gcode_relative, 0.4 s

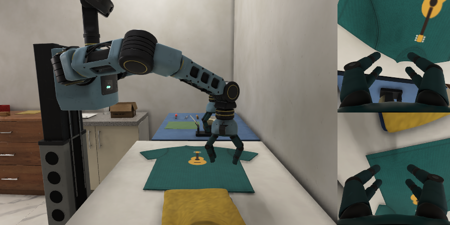R 565 -199 884, -1 0 -100, -98 19 1, 55, tips 19 -35 131, 19 35 131, -19 35 131, -19 -35 131. L 562 199 889, -1 0 -100, -99 -16 1, 55, tips 19 36 131, 19 -35 131, -19 -35 131, -19 35 131. Base. Camera 476 -994 1173, -11 98 -17, 99 11 -3

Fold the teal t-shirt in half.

T1 G91 G1 X6.5 Y-8.5 Z-41.7 A0.0 B-0.3 C7.9 S54.9
T2 G91 G1 X8.5 Y-2.7 Z-45.4 A0.1 B-0.5 C-7.0 S54.8
